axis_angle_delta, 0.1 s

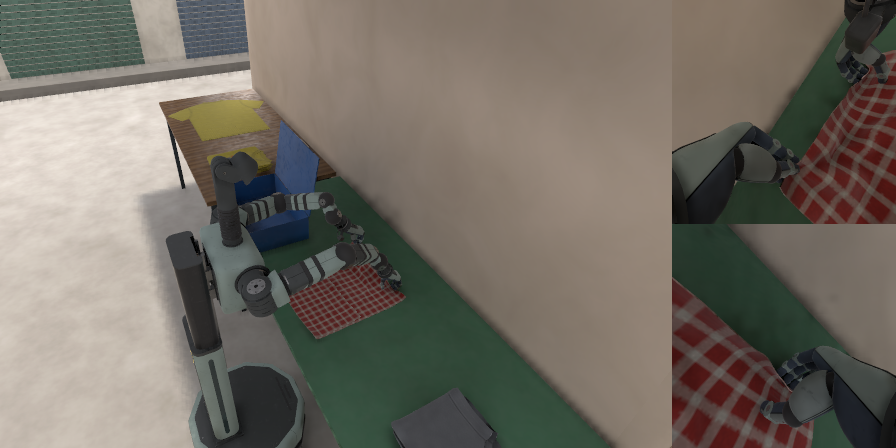R 653 -81 21, -13 10 -99, 99 -6 -13, 35, tips 12 16 104, 18 64 105, 3 63 105, -11 64 102. L 611 118 116, 8 0 -100, -98 16 -8, 0, tips 12 -35 105, 18 -41 105, 4 -40 105, -11 -39 102. Base. Camera -162 -1161 1330, 37 71 -59, 89 -45 2

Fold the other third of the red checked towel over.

right position: -0.1 -0.7 0.0; rotation: 0.13 -0.99 0.00 0.2; gripper: 3.5; thumb: 0.0 0.0 0.0; index: 0.0 0.0 0.0; middle: 0.0 0.0 0.0; ring: 0.0 0.0 0.0
left position: 0.0 0.0 0.0; thumb: 0.4 -3.1 -1.7; index: -0.3 1.8 -0.9; middle: 0.0 0.9 -0.5; ring: 0.0 -0.1 0.0
